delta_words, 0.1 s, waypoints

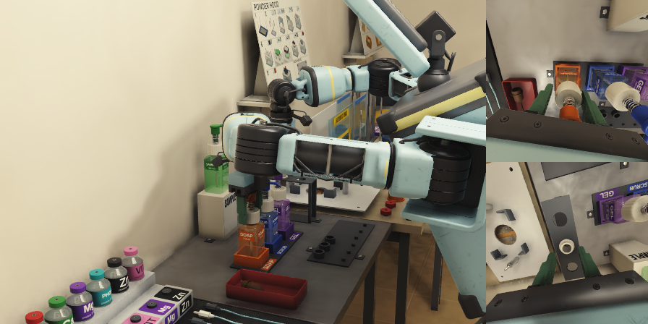R 106 536 1833, 0 100 -1, -40 -1 -91, 42. L 7 578 1503, 0 100 1, 58 -1 82, 53. Base. Camera 1491, -1 28 96, 100 2 0

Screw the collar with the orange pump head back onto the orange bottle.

R up 1 tipaway 0 L right 0 ccw 40 B500501500
